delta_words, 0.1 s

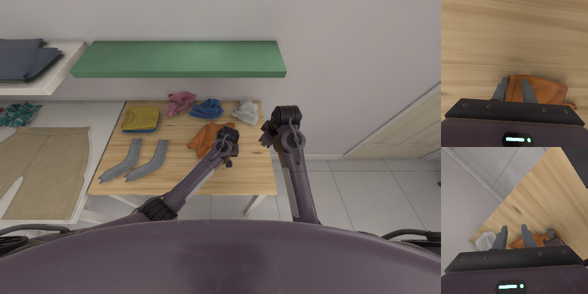R 193 561 379, 0 97 25, -66 19 -73, 30. L 12 703 369, -8 99 7, -100 -8 1, 30. Base. Head 0 58. Camera 719, 0 85 53, 100 0 0

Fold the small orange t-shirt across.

R right 0 L down 4
